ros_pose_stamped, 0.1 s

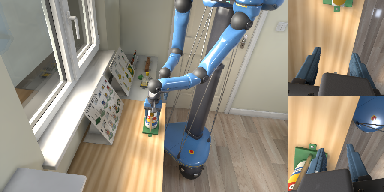R 340 -67 133, 0 0 -100, -94 34 0, 40. L 612 123 241, 0 0 -100, -65 76 0, 56. Base. Camera 1231 756 1076, -52 -60 -61, -78 63 4
right_pose: {position: {x: 0.3400, y: -0.0670, z: 0.1332}, orientation: {x: -0.574, y: 0.819, z: 0.000, w: 0.002}}
right_gripper: {position: 0.0399}
left_pose: {position: {x: 0.6119, y: 0.1228, z: 0.2412}, orientation: {x: 0.348, y: -0.938, z: 0.000, w: 0.001}}
left_gripper: {position: 0.0559}
base: {forward: 0.0000, left: 0.0000, turn_left: 0.000}

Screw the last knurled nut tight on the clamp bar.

finished: true
